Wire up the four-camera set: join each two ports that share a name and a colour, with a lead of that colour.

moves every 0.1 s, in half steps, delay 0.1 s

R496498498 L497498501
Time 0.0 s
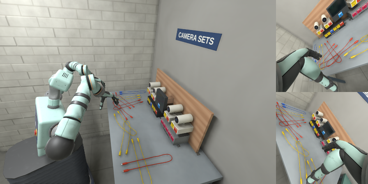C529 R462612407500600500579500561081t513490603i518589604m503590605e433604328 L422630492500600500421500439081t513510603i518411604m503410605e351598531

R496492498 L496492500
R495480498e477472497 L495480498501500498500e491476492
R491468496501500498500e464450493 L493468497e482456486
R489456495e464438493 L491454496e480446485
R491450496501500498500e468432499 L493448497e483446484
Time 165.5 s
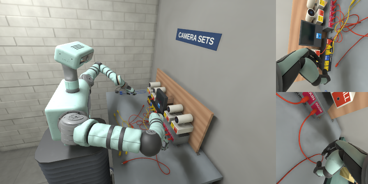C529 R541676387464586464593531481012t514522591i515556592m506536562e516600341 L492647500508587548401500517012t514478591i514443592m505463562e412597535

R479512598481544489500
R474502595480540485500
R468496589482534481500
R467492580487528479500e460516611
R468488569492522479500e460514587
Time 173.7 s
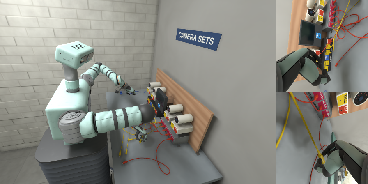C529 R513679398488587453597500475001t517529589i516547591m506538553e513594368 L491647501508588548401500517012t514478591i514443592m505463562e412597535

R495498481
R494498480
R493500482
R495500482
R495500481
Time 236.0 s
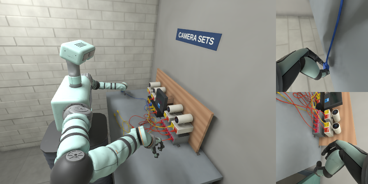C529 R536647356540587472557500582012t514522591i515556592m505536562e465580293 L459684591443571542441500419005t513474604i513448605m506463556e398644538

L523442453500530500500
L533454434500542500500m500500498
L542466418500546500500
L548478410500548500500e496488505
L552482407500546500500e505490504
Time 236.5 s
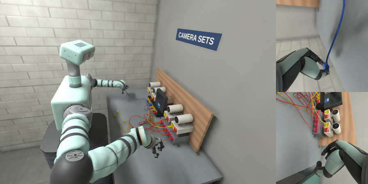C529 R536647355540587472557500582012t514522591i515556592m505536562e465580293 L470673573462570560415501447005t513474604i513448605m506463553e393639540

L550482406497544501500m500499499e514498502
L551482404497542501500e522504501
L552482407498540499500e529506499
L552480407498540499500e533506499
L552482407498540499500
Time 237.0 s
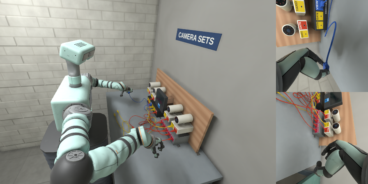C529 R536647355540587472557500582012t514522591i515556592m505536562e466580293 L486669548488571570401500483006t513474604i513448605m506462552e399640541

L552482407498540499500
L552480407498540499500
L552480407498540499500
L551482409500540500500
L551482409500542500500
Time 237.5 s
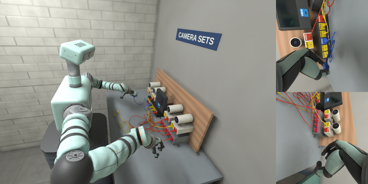C529 R536647355540587472557500582012t514522591i515556592m505536562e465580293 L501664523514571569402499520006t513474604i513448605m506462552e412643538

L552480407498544499500
L552480407498544499500e559492491
L553482410498544499500
L553482410497546501500
L552480411497550501500
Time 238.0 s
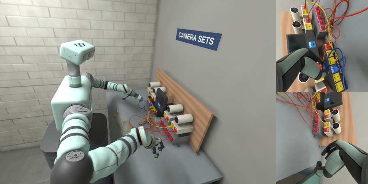C529 R536647355540587472557500582012t514522591i515556592m505536562e465580293 L517660497540571558419499558006t513474604i513448605m506462552e429642535

L551480413498556499500
L549482417498562499500
L544492434497560501500
L540502459497554501500
L551510487498542499500
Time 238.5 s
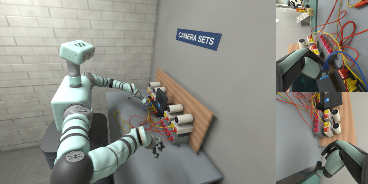C529 R536647355540587472557500582012t514522591i515556592m505536562e465580293 L531658477563572530459498591006t513474604i513448605m506462552e441634534

L562514508498530499500
L555514513498518499500
L541512511498508499500
L519508506
hold
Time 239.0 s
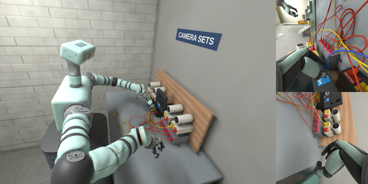C529 R536647355540587472557500582012t514522591i515556592m505536562e465580293 L544662479567572519474499596006t513474604i513448605m506462552e447630531

L497496501
hold
L499496502
L507492505
L513488510501500503500
